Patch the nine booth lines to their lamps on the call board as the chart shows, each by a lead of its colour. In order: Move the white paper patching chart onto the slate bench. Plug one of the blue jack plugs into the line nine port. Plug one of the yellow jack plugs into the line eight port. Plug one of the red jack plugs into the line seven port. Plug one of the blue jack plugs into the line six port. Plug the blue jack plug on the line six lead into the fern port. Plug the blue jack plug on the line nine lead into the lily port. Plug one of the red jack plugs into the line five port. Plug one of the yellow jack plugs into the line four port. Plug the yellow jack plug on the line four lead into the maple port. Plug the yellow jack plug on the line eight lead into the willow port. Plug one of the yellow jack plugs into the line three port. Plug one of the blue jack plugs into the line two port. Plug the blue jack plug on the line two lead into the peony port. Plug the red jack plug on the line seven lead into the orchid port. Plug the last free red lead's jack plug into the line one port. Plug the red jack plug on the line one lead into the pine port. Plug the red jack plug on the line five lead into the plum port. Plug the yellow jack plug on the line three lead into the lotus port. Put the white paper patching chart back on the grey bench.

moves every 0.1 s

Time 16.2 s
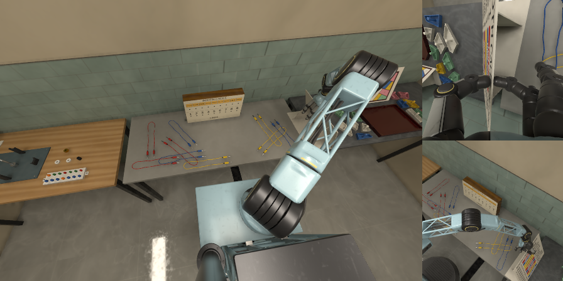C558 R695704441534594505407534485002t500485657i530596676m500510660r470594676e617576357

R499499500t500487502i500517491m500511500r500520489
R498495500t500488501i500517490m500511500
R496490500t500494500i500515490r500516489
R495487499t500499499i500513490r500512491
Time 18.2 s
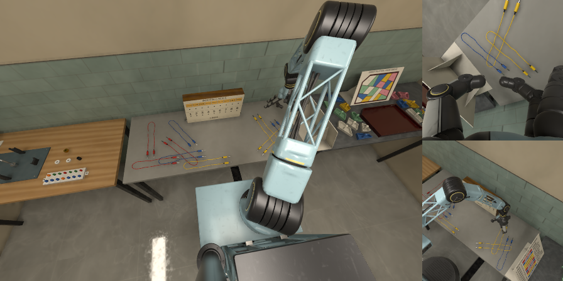C558 R622691434521597491418523553026t500474658i530623659m500523660r470623659e575546361

R431498494501521503500
R432498493501521502500
R432498493501521502500
R431498492501521502500
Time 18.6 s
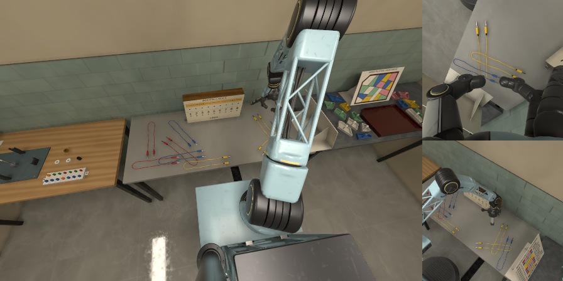C558 R593691431515598488437519576026t500474658i530623659m500523660r470623659e560541361

R432497492502521502500
R432497493502521501500
R432498492502521501500
R432498492502521501500
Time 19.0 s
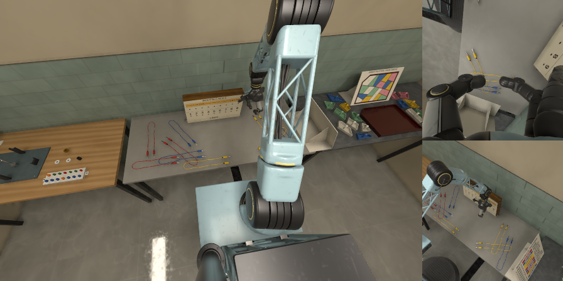C558 R564690428510599488463515592026t500474658i530623659m500523660r470623659e545537359

R433497492502521501500
R433497492502521501500
R432497493503521500500
R431497492503521500500
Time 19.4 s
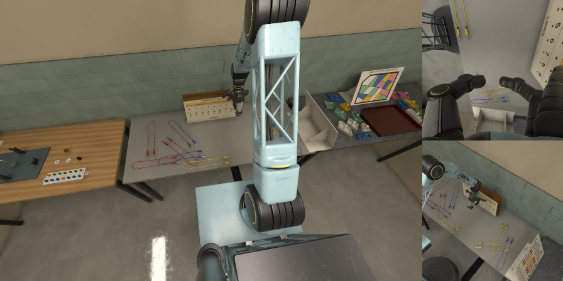C558 R536689425506599489493511599026t500474658i530623659m500523660r470623659e529534355

R432497491503521500500
R433496491503521500500
R433496492503521499500
R432496492503521499500
